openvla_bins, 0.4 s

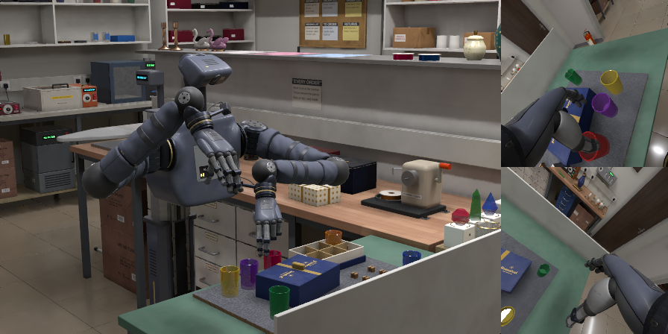R -68 41 1663, 1 98 21, 67 15 -73, 96, tips 15 -12 123, 21 106 124, 4 106 125, -13 107 122, -28 104 102. L 33 225 1934, 1 98 21, -6 -20 98, 77, tips 15 -1 125, 23 -93 125, 6 -93 126, -10 -40 66, -21 -39 60. Base. Camera 737, -1 -98 -21

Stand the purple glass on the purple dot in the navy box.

128 128 128 128 128 128 255 128 128 128 128 128 128 128 128 128 128 128 128 128 128 128 102 140 107 128 124 127 204 128 128 128 128 128 128 128 128 128 128 128 128 128 128 128 128 128 128
